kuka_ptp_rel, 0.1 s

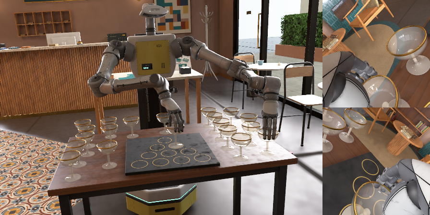R joints 60 28 -58 92 -143 73 -129, 626 44 118, 0 0 -100, 94 34 0, 80, tips 11 4 134, 25 100 136, 7 101 135, -11 97 131. L joints 49 49 -38 60 75 -54 -18, 793 447 107, 0 0 -100, -90 43 0, 103, tips 9 8 133, 25 -111 135, 7 -111 135, -11 -112 131. Torso joints 703. Base. Camera 1973 -175 609, -96 11 -27, 13 99 -6

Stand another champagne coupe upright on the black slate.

R: PTP_REL {A1 -0.01, A2 -0.12, A3 -0.06, A4 -0.14, A5 -0.09, A6 -0.07, A7 0.02}
R: GRIP(81.3)
R: SET_middle({middle_x 0.8, middle_y 1.3, middle_z 0.1})
L: GRIP(87.3)
L: SET_thumb({thumb_x 0.2, thumb_y -3.4, thumb_z 0.3})
L: SET_index({index_x -0.1, index_y 3.4, index_z 0.2})
L: SET_middle({middle_x 0.0, middle_y 3.2, middle_z 0.0})
L: SET_ring({ring_x 0.0, ring_y 4.3, ring_z 0.0})
